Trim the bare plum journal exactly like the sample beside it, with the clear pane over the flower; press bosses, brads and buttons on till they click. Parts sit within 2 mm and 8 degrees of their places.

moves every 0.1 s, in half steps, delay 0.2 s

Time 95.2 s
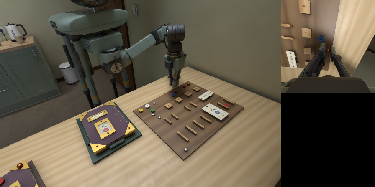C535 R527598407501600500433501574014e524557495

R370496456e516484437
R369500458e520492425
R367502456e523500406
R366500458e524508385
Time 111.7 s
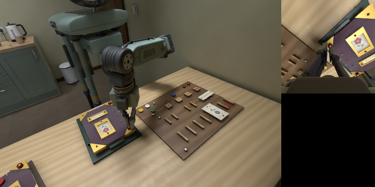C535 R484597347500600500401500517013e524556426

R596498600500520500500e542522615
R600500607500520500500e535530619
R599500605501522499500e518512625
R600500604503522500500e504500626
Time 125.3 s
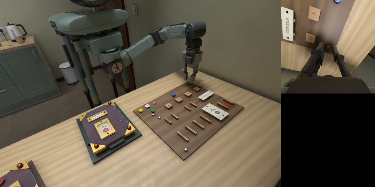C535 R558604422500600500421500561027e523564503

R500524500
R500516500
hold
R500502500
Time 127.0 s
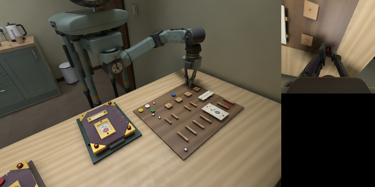C535 R558608422500600500421500561014e524567503

R456456480e494470492
R420452465e495468487
R391458454e495464482
R376470445e498462473
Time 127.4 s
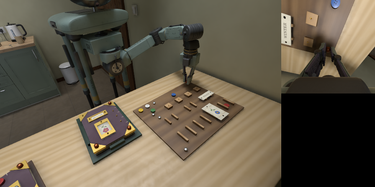C535 R551601419500600500421500561014e523561502

R370484442e502464463
R367494442e503464456
R367498442e516482443
R370500442e525492427
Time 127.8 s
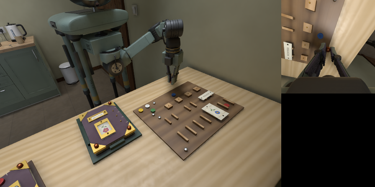C535 R521595406501600501421500561014e522552494

R369502441e529498409
R370502442e529506392
R369500444e523506378
R369500444e512506363
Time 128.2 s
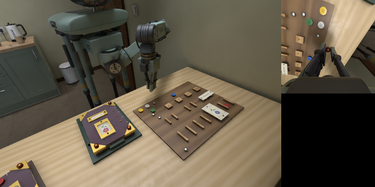C535 R497596395501600500421500561014e528551475

R369500441e501510349
R370502442e484504349
R369500441e467504344
R369500441e451506345
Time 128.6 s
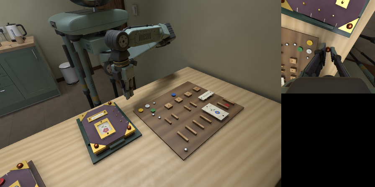C535 R465596382500600501421500561014e527551444

R367502442e436510350
R381504447e428502379
R393504453e428514390
R417504462e444516419
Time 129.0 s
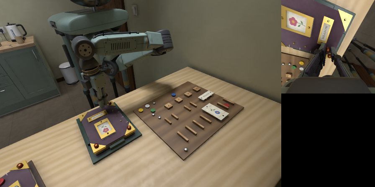C535 R441596371500600501421500561014e515551414

R441504474
R470502485
R487502493
R497502497500500500500
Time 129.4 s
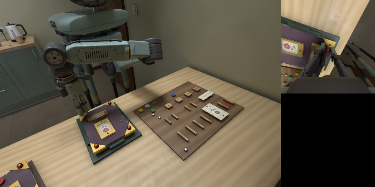C535 R425596364500600500421500561014e505553401

hold
hold
hold
hold
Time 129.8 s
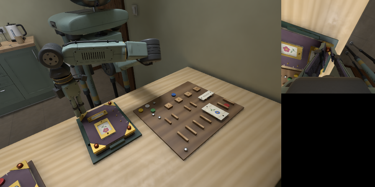C535 R424597364500600500421500561014e505553401

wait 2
R503504503
R504508504
R504510504
R503512506
R502512504
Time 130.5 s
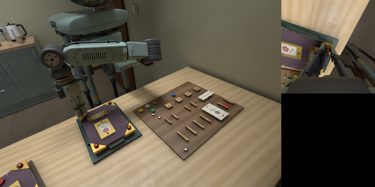C535 R425598364500600500421500561014e506554401

R501512501
R501508499
R500506500
R500504500
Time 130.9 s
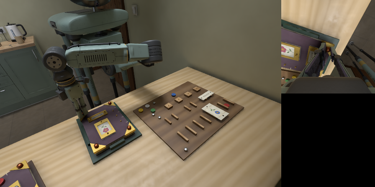C535 R425600365500600500421500561014e506555401

hold
hold
hold
R500506500
R500512500
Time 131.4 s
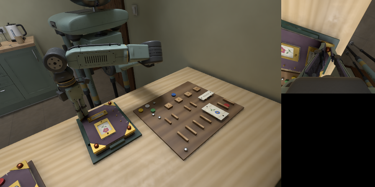C535 R425601365500600500421500561014e507555401

R500514500
R500518500
R500522500
R501524499
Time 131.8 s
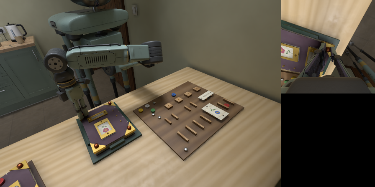C535 R425602365500600499421500561014e507556401

hold
hold
R500510500
R500502500501500499510
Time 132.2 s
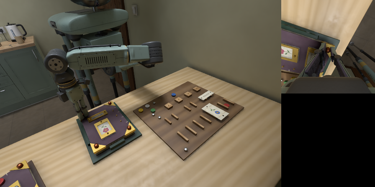C535 R425602365499600500421500561013e507556401

R501500501
hold
R501500499
hold
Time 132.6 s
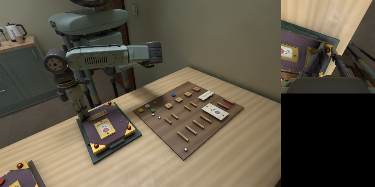C535 R425602365500600500421500561024e507556401

hold
hold
R500494500
R500486500
R500482500e497486506
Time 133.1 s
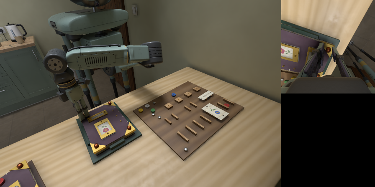C535 R425601365500600500421500561024e506556401

R500484500500500500477
R501490499
R503498497
hold
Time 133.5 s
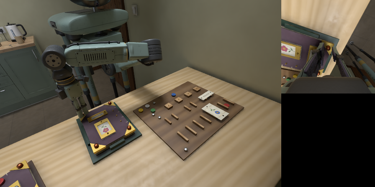C535 R425598365500600500421500561019e506554402

R503502500
R501508499
R501516499
R500520500
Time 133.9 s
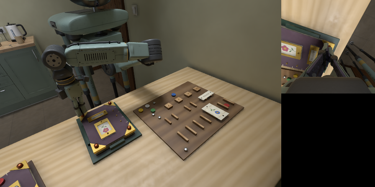C535 R426599365500600500421500561000e506554402

R500524500
R500530500
R501532499
hold
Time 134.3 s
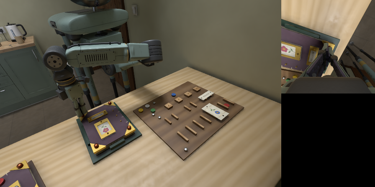C535 R426600365500600500421500561000e507555402

hold
R501516499
R501502499
R500496500
R504492501499500499522
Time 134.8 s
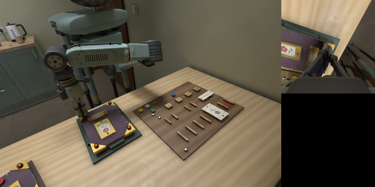C535 R426599365500600500421500561000e507555402

R524486507
R550484512e535500536
R584488522e558510561
R611494531e574524582
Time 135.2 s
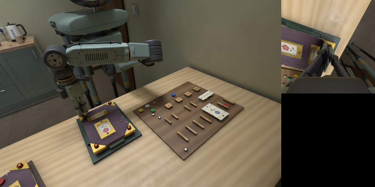C535 R431597366500600500421500561013e510555405

R628498534e579538594
R632500535e569522613
R635504535e558508627
R634506537e541494633
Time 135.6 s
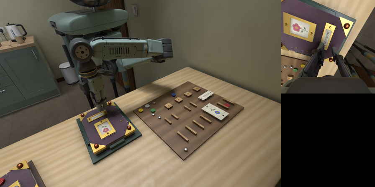C535 R453596372500600499421500561022e526561426

R634510537e528494632
R637514537e518498628
R625516534e511510604
R611516529e501498589
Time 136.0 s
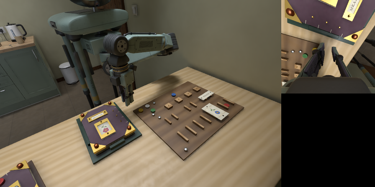C535 R482598380500600500421500561022e533561454

R583516521e497496564
R558512514e500504541
R533510506e502508518
R514506503
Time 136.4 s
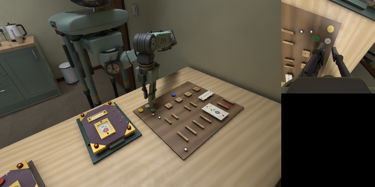C535 R503601385500600500421500561022e533562469

R503504500500500500500
R500502500
hold
hold
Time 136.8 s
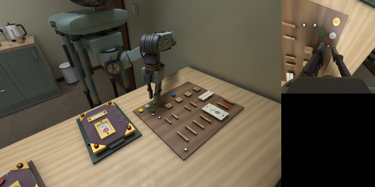C535 R506602386500600500421500561022e533563470

hold
R500510500
R500518500
R500526500
R500528500
R500524500
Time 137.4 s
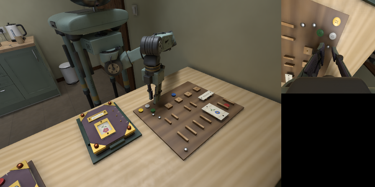C535 R506605386500600500421500561022e534564470

R500516500
hold
R500502500
R500500500500500500478
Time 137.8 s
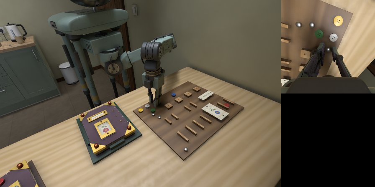C535 R506609386500600500421500561022e535567470

hold
hold
hold
hold
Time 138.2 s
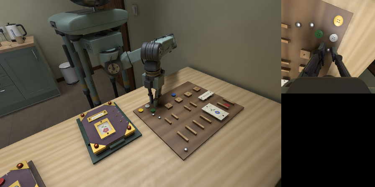C535 R506609386500600500421500561011e535567470

hold
hold
hold
hold
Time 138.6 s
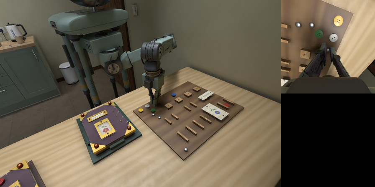C535 R506609386500600500421500561010e535567470

hold
R499490499
R496478496e494482494
R483464483e492470476
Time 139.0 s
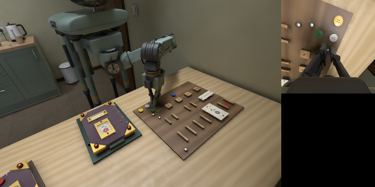C535 R506608386500600500421500561010e534566470

R465456464e492464451
R439454436e487456418
R419458414e478452390
R407470403e469458376
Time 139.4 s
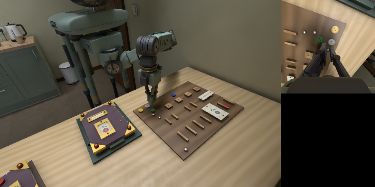C535 R499600378500600500421500561010e532559460

R402482398e462466375
R402494398e453478375
R403498399e453508369
R409502407e452520379
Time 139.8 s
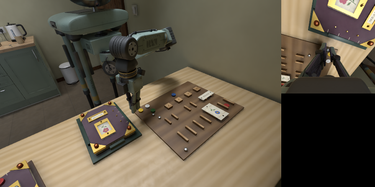C535 R478595357500600501421499561010e524551432

R420504418e447510399
R441502438e453500430
R461502457e466498457
R480502475
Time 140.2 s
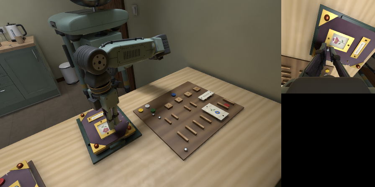C535 R460595339500600501421500561010e513553411

R493502490
hold
R500500500
hold
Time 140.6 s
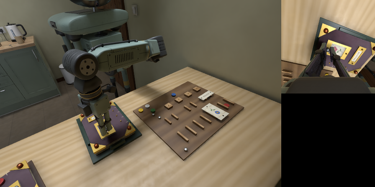C535 R458595336500600500421500561010e511553408

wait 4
R503504503
R504508504
R504512504
R503514506
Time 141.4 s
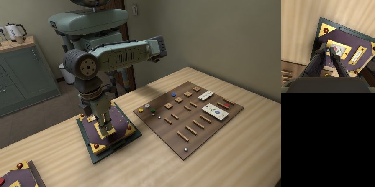C535 R459596337500600500421500561010e511553408

R502514504
R501510501
R501508499
R500506500
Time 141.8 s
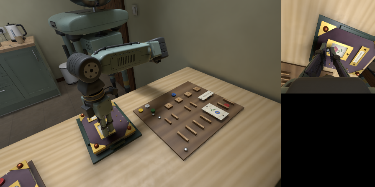C535 R459599338500600500421500561010e513555409

R500506500
hold
hold
hold
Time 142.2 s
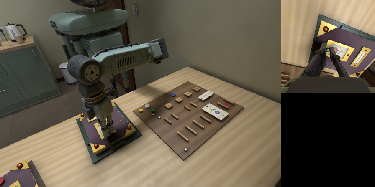C535 R459600338500600500421500561010e513555408

R501500499500500500510
hold
R500500500
hold
hold
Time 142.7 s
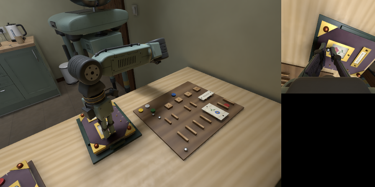C535 R459600337500600500421500561020e513555408

hold
R500496500
R500490500
R500488500
R500490500500500500480
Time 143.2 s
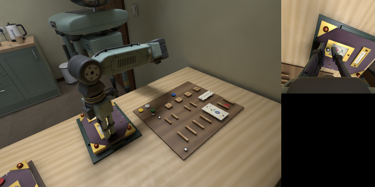C535 R459599337500600500421500561020e513555408

R503496497
R504500496
hold
hold
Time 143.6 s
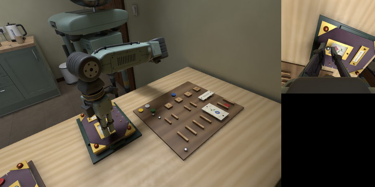C535 R460598337500600500421500561010e512555408

R500508500
R500516500
R500520500
R500526500e503504500
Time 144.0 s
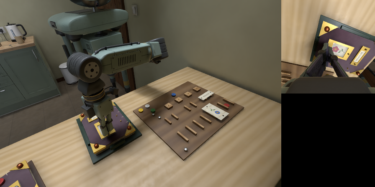C535 R460598337500600500421500561000e513555408

R501530499
R501532499
hold
hold
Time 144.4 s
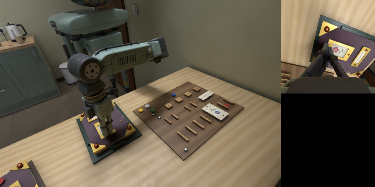C535 R460599337500600499421501561000e513555409

R501516499
R501502499
R501496499
R507492498500500500522
R524488495
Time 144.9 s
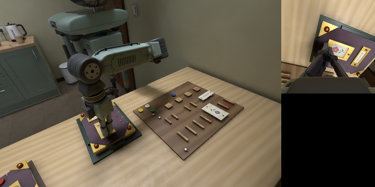C535 R460599337500600500421500561000e512555408

R549486489
R586490480e516504518
R617494473e520508522
R634500470e520512519
